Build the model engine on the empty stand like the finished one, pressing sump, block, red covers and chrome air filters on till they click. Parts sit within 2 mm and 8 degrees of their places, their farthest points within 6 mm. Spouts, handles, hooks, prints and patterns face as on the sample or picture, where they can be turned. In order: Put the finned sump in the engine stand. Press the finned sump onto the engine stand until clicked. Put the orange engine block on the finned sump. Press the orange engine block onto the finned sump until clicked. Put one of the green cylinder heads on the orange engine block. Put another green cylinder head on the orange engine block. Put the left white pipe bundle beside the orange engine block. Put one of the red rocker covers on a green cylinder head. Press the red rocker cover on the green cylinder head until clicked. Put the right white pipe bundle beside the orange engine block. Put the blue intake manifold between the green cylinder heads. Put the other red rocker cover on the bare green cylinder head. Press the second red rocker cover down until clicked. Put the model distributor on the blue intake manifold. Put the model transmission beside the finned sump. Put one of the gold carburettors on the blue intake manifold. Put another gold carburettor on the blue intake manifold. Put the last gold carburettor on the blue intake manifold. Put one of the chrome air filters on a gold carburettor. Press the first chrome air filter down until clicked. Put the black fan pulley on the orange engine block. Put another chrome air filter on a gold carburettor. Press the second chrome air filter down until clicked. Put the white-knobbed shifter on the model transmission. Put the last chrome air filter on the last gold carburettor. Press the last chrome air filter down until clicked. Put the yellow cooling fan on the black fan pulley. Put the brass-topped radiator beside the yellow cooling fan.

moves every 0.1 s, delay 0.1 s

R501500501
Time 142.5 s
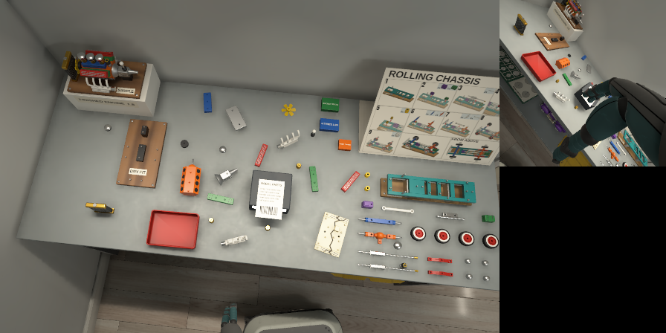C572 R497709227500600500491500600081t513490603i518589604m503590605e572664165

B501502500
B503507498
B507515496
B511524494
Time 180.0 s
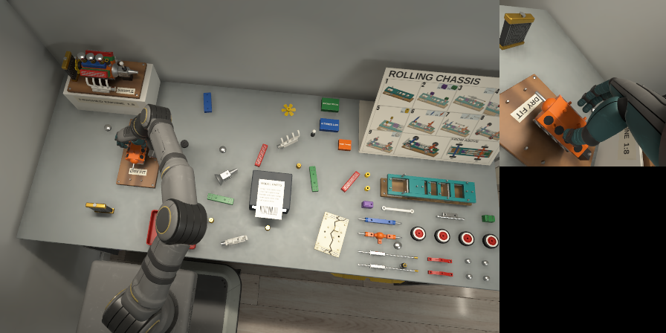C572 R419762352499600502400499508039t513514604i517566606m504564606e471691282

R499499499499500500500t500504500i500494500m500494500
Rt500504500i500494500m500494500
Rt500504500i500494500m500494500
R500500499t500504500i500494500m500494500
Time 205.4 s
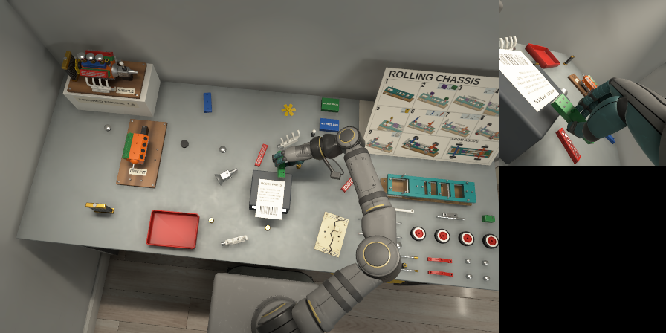C572 R526759338459591499409459497014t513524604i517551605m504551606e577710265

R428501511500503516500
R428501511500503515500
R428501511500503513500
R428501512500503511500
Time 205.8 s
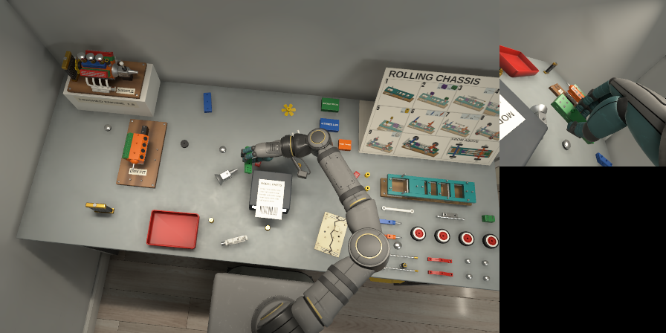C572 R502759341443582500418443500014t513524604i517551605m504551606e574717271

R427500512500503510500
R427500511500503508500
R427500511501503507500
R427500511501503506500
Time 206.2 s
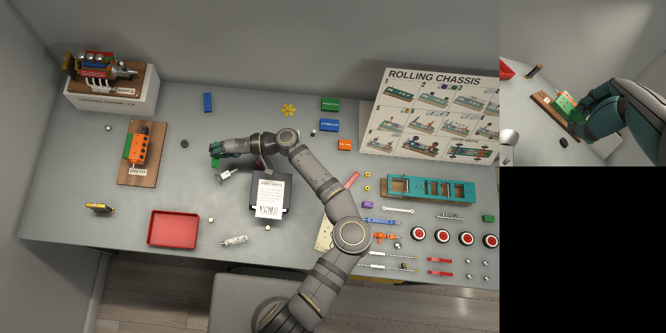C572 R479759345435576501424435503014t513524604i517551605m504551606e567723279

R426501511501503505500
R426500512501503504500
R427501511501503503500
R428501511502503502500
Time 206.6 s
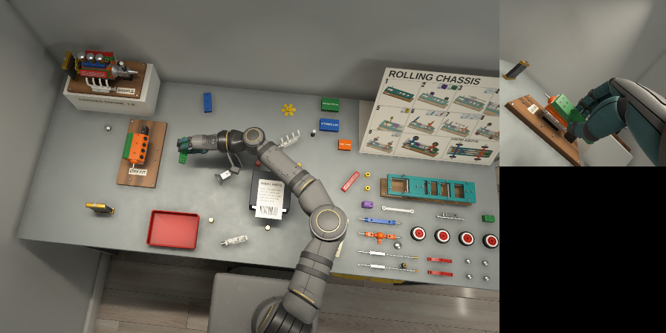C572 R458759348431572503428431504014t513524604i517551605m504551606e554728286

R433504510502503501500
R442508508
R456511506501502501500
R472511504
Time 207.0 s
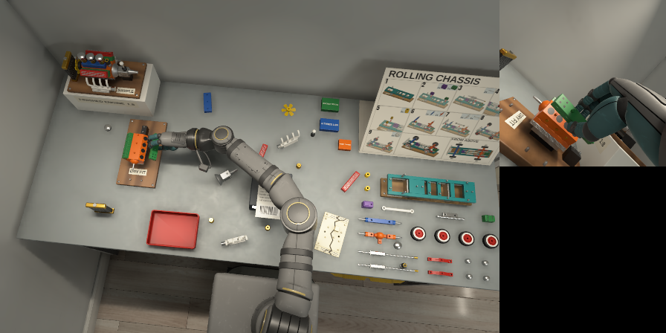C572 R433761351430571505429429505014t513524604i517551605m504551606e537731292

R485508503
hold
hold
Rt500513497m500493497
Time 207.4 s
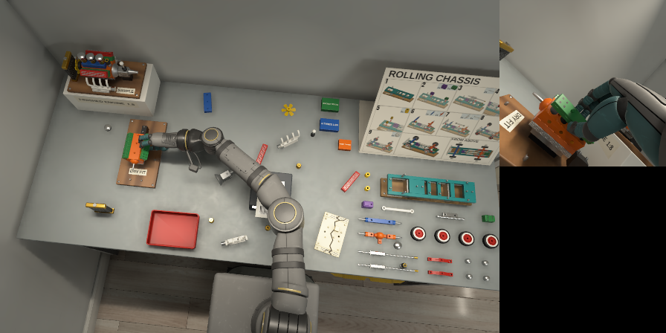C572 R428764352429570506430429506014t513524604i517551605m504551606e529734292

hold
hold
hold
hold
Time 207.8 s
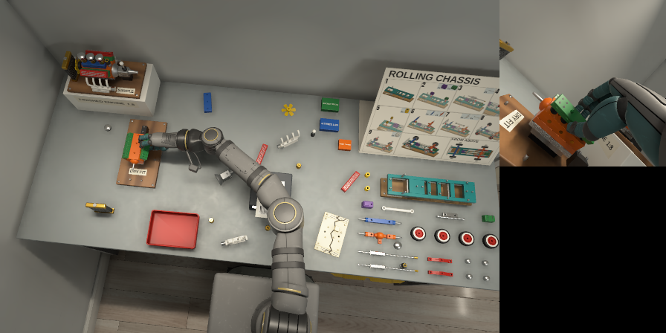C572 R428764352429570506430429506014t513524605i517551605m504550606e529734292

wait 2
R501499499503500499500
R501500499506500498500
hold
R501501500
R500501500
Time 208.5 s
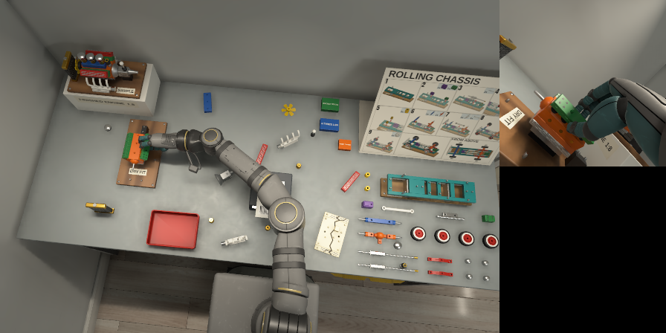C572 R428764352430571510429430503014t513524605i517551605m504550606e530733292

R499501500
R498502500
R497503500
R497504501
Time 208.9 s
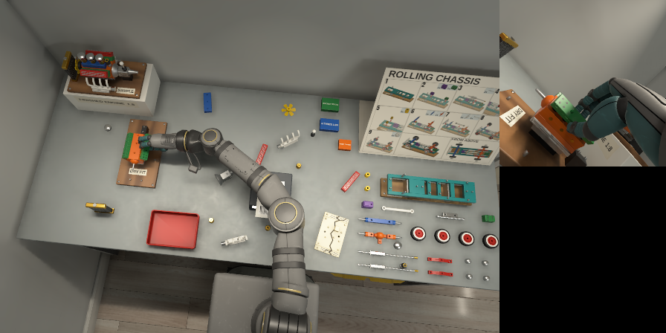C572 R427764352430571510429430502014t513524605i517551605m504550606e529734292

R497504501
R497502500
R499501500t501514496i500494498m500494497
hold
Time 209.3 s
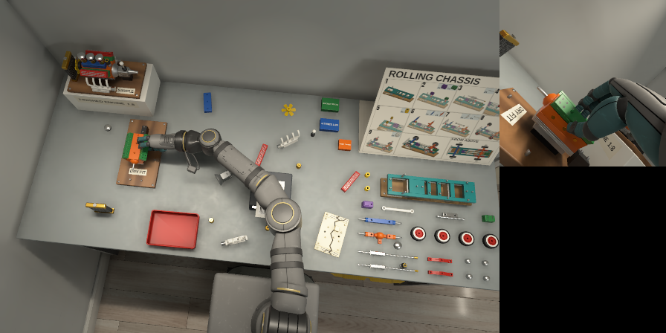C572 R426766353430571510429430502014t513524605i517551605m504550606e528734292

hold
Rt500507498i500497499m500497499
R501499500t500499500i499500500m501500500
Ri500501500m500501500
Rt500498500i500502500m500502500
R501499500t500498500i500502500m500502500
R502498500t500497500i500503500m500503500
R505495499t500493500i500508500m500510500
R508492499t500495500
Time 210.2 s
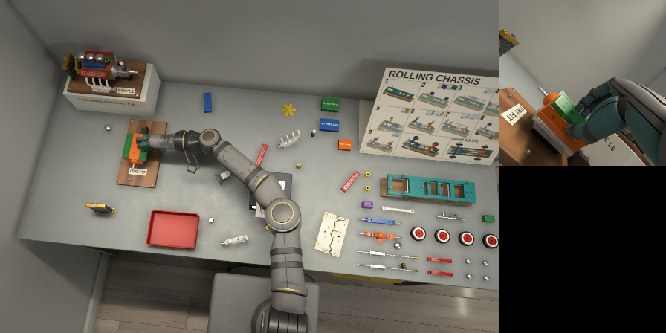C572 R426766353430571510429430502022t513520605i517554605m504554606e528734292

R511490498t500497500i500506500
R511489498
R509492499
hold
